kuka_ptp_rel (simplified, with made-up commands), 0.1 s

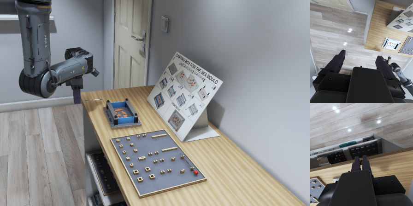R joints -7 2 -49 98 -58 -94 -69, 182 53 74, 0 0 -100, 6 100 0, 10. L joints 153 49 -142 106 -83 35 131, 440 374 555, 0 0 -100, 0 -100 0, 94. Torso joints 726. Base. Camera -6 -1152 665, 39 81 -44, 91 -40 8

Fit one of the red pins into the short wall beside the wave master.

R: PTP_REL {A1 0.96, A2 0.48, A3 -1.12, A4 -0.84, A5 0.37, A6 1.09, A7 0.82}
R: GRIP(0.0)
